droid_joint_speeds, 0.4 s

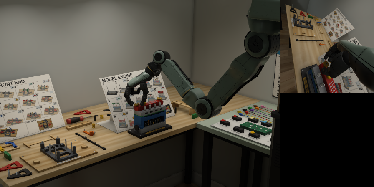R joints -6 32 98 21 -98 -28, 690 147 989, 0 -1 -100, 74 67 -1, 33, tips 19 30 148, 31 82 150, 8 82 150, -14 48 79. Torso joints 645. Base. Camera -873 1419 1648, 74 -61 -29, -64 -77 0

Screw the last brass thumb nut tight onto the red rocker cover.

[0.01, 0.02, -0.04, 0.04, -0.02, -0.07, 0.72, 0.000, 0.000, 0.000, 0.000, 0.000, 0.000, 0.000, -0.003, 0.000, 0.000, 0.000, 0.000, 0.000, 0.000, 0.000, 0.000]
